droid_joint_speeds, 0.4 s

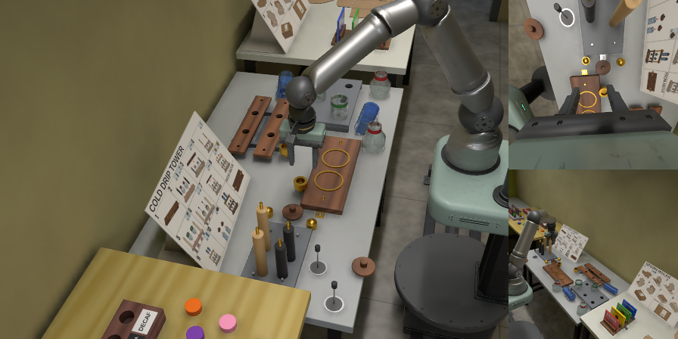R joints -12 24 27 97 -12 62 -49, 473 273 222, 0 0 -100, 100 2 0, 51. Torso joints 418. Camera 178 1348 1217, 28 -69 -67, -95 -30 -8

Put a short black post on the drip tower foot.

[-0.37, 0.39, 0.13, -0.59, -0.21, 0.27, -0.19, 0.53, 0.000]
